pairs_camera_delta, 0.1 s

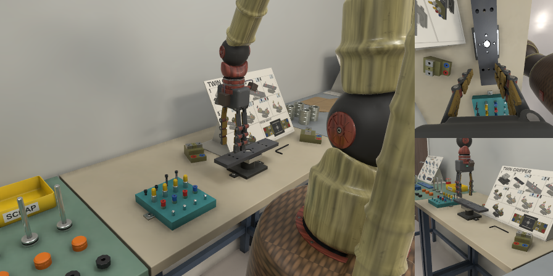R 76 12 991, 0 92 39, 64 30 -70, 58. Camera 504, 1 -93 -38

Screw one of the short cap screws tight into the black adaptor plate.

position x=-46 y=+11 z=-26 rotation rx=-0.1 ry=+2.3 rz=+1.5 grip=-36
